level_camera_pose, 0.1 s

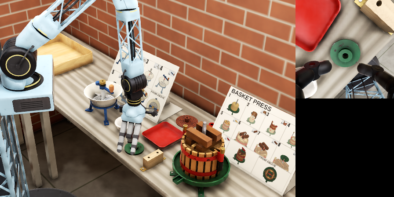R -57 1144 1517, -1 100 0, -27 0 -96, 50, tips 0 -38 162, 30 124 158, 0 35 161, -30 120 161. Base. Camera 1218, 0 53 85, 100 0 0
R486786629499600500473500404050t500500500i500500500m500500500r500500500 B500500500

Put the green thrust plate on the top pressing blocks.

R486786629499600500474500404050t500501497i500501499m500501500r500505496
